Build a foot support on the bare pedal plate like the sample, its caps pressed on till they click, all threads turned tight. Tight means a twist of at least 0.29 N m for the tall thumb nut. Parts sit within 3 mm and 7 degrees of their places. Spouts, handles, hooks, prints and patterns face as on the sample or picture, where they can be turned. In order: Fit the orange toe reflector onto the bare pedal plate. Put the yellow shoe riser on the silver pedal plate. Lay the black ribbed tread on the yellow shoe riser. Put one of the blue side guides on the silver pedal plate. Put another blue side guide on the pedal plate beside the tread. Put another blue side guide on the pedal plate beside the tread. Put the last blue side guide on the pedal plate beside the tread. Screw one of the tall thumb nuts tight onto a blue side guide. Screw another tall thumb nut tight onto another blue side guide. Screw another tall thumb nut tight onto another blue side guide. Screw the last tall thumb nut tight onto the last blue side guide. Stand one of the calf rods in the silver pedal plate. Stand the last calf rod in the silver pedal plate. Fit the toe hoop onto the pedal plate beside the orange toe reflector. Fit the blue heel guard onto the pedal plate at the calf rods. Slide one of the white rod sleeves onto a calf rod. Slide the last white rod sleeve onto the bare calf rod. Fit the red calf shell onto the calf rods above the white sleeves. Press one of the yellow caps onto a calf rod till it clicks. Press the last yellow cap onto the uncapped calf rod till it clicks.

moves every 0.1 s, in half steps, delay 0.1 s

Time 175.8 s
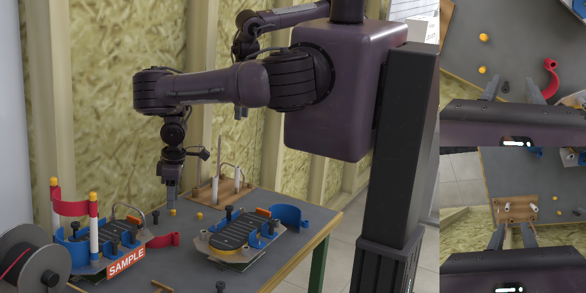C520 R523621657500600500445500416031e598533665 L473670599500600500498500400049e472570531

L464518513500410500500
L468518512500418500500
L474514511500430500500
L483508507499450503500
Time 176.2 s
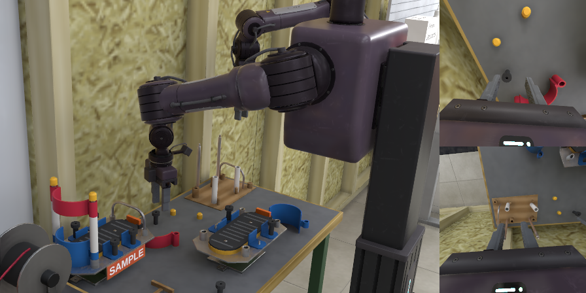C520 R523621657500600500445500416031e598533665 L465674602501600500559500419049e475576534

L493504503499470503500
L499502498500486500500
hold
hold
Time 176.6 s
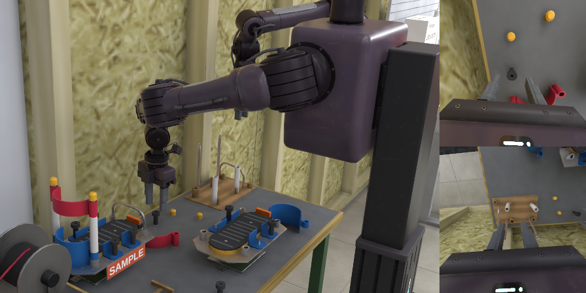C520 R523621657500600500445500416031e598533665 L462674603500600500574500433049e477577535

hold
L504514500
L505526502
L506530499
